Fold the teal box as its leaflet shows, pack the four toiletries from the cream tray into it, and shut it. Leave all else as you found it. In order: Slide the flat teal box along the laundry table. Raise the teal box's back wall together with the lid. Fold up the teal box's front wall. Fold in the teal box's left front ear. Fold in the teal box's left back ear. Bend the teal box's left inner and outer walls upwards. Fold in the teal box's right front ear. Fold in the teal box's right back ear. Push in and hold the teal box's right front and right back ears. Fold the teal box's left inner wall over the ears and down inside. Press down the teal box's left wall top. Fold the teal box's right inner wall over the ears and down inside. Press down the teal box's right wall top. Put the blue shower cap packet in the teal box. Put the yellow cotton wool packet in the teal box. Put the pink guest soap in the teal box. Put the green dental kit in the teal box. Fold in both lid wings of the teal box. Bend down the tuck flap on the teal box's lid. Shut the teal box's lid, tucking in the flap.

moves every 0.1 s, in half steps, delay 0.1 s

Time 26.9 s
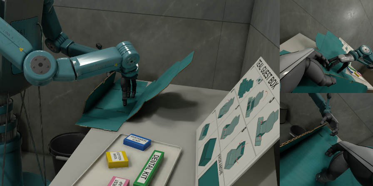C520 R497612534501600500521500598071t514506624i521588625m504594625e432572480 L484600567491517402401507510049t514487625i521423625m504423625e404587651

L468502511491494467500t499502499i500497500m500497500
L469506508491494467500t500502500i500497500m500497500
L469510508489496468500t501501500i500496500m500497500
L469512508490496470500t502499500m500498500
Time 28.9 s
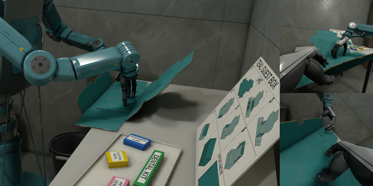C520 R497612534501600500521500598071t514506624i521588625m504594625e432572480 L478607580493565425409526531041t515481624i521425625m504425625e401575664

L556486478520502510500
L557482460521504512500
L545486443521504512500
L528492432521504512500
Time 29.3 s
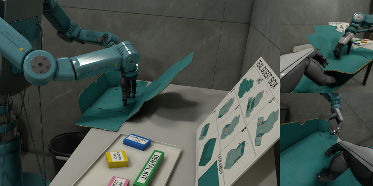C520 R497612534501600500521500598071t514506624i521588625m504594625e432572480 L489604575486577437409514538044t515484625i521425625m504425625e416574661

L508502428520502510500
L490510430521502508500t501497499
L469520437523500505500
L462526447522500503500
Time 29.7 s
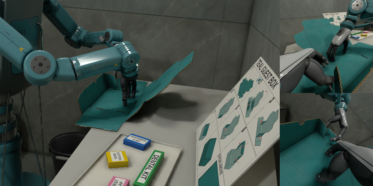C520 R497612534501600500521500598071t514506624i521588625m504594625e432572480 L489605561479584451409501541042t514481624i521425625m504425625e428579650

L473520469513500502500t501499500
L495508491
L521492520491500499500t501501501
L542480545480500498500
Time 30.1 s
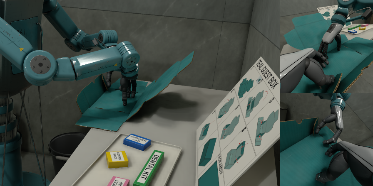C520 R497612534501600500521500598071t514506624i521588625m504594625e432572480 L484608556478588458409497541040t515479624i521425625m504425625e430582644

L540482565475500495500t500502501
L529488570475498494500
L524496568478494497500
L527504563481490500500
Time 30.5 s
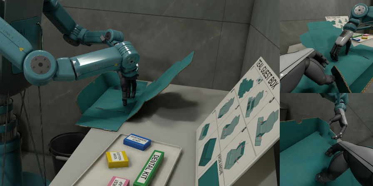C520 R497612534501600500521500598071t514506624i521588625m504594625e432572480 L491604569482580442408508539042t515481625i521425625m504425625e425577654

L540510550484486508500
L554512537484482516500
L568510526486480521500
L573512523487480525500
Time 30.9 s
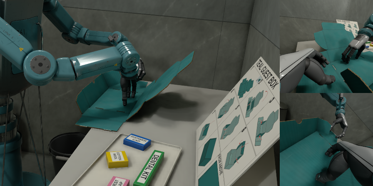C520 R497612534501600500521500598071t514506624i521588625m504594625e432572480 L500605579484571431404505528042t515481625i521425625m504425625e423575657

L576512521488480527500
L576512521488478527500
L576512521487478525500
L569512519488480523500
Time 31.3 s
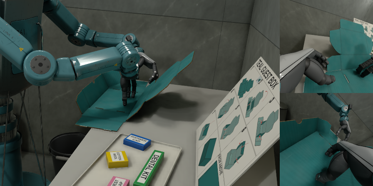C520 R497612534501600500521500598071t514506624i521588625m504594625e432572480 L516606583482560422402488514042t515481625i521425625m504425625e432576650

L545508510492488515500
hold
hold
L502504499502498499500
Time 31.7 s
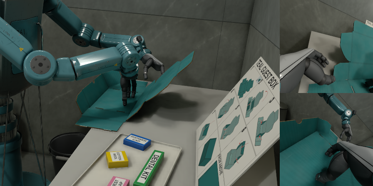C520 R497612534501600500521500598071t514506624i521588625m504594625e432572480 L523607585483554418402480508042t515481625i521425625m504425625e438575645

hold
hold
L495508472
L487510447
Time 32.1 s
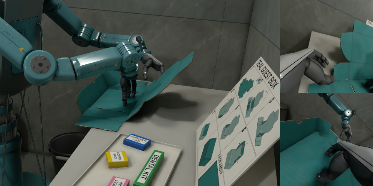C520 R497612534501600500521500598071t514506624i521588625m504594625e432572480 L523607585484555418402481507042t515481625i521425625m504425625e438575645

L479504450504504499500
L475496470512508498500t500498499i500502500m500502500
L470488487521512499500t500495499i500501500m500501500
L470482497528514501500t500497499m500502500
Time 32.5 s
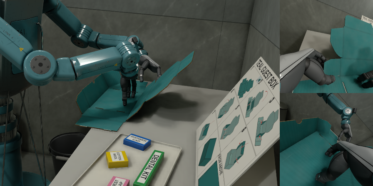C520 R497612534501600500521500598071t514506624i521588625m504594625e432572480 L517607576481560422402481509040t515480624i521425625m504426625e436577645

L471482501532518500500t500496500i500502500m500501500
L472484497534520500500t501489498i500509499m500504499
L470486485534518501500t502477494i500517497m500507498
L469486475532516500500t502475492i500518496m500508498
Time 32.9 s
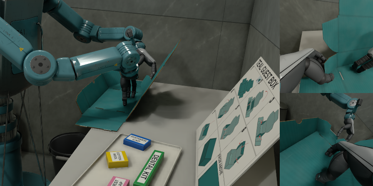C520 R497612534501600500521500598071t514506624i521588625m504594625e432572480 L510603576473576441404478517028t516472623i521428625m504429624e439571649

L468488460528514497500t501487496i500510497m500504499
L470492447525510494500t498516505i500496502m500498502
L474502435518508486500t495518504i501496502
L485512433512506477500t494516503
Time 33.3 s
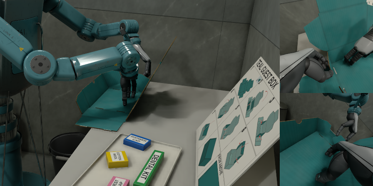C520 R497612535501600500521500598071t514505624i521588625m504593625e432572480 L503601569473588460404479519021t518469623i520433625m504433624e444569646

L497518446505504469500t498505500i501497501
L502524455501502464500t500499499
L508530460498500461500t501496499
L510532465498500463500
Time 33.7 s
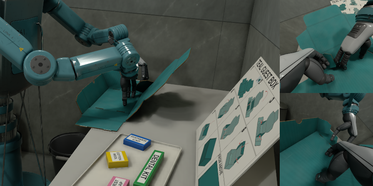C520 R497612534501600500521500598071t514506624i521588625m504594625e432572480 L503605558494593464402501520031t515477624i521432626m504431625e443574641

L506526473499502477500
L503518484499502496500i502491502
L505496509501500515500i501495501
L502480527501500529500e528466516
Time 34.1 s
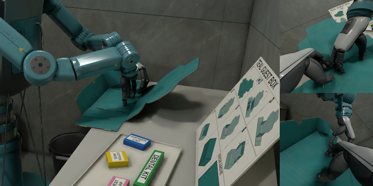C520 R497612534501600500522500598069t514506624i521589625m503591625e432572480 L504608554506593463403515521030t515476624i521431626m504431625e439579638

L502474533501500535500i500498500
L506476536502500537500
L512480544497500535500i500500499
L521488552492498532500t500501500i499500499m500499500
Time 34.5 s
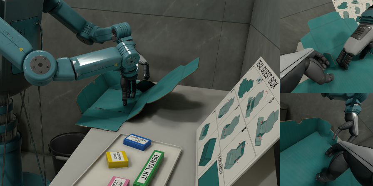C520 R497612534501600500522500598069t514506624i521589625m503591624e432572480 L503603561485592464402492520031t515475624i522428626m504431625e444572641

L531498562485496526500i499502499
L535504562482496516500i499502500
L526508542486496509500
hold
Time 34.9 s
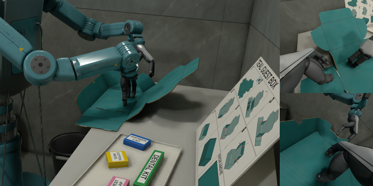C520 R497612534501600500521500598069t514506624i521589625m503591624e432572480 L509601574469583454405476520031t515476624i521430625m504430625e445568646

hold
hold
hold
hold
hold
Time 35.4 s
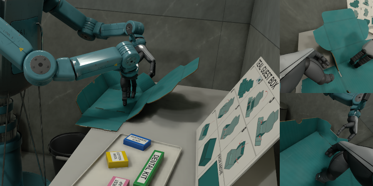C520 R497612534501600500521500598069t514506624i521589625m503591624e432572480 L509601575469582452405476520031t515476624i521430625m504430625e444568647

L502504499
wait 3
L483504526489492504500t500502500i500498500m500498500
L463506554475484508500t500503500i500497500m500497500
L452506566470478510500t500504500i500496500m500496500
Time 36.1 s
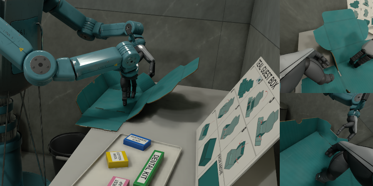C520 R497612534501600500521500598069t514506624i521589625m503591624e432572480 L507602576470581450405476519032t515476624i521430625m504430625e442568649

L450506560468478511500
L450508552468478511500t500504500i500496500m500496500
L450508546470478510500i500498500m500498500
L450508540470478510500t500505500i500496500m500496500
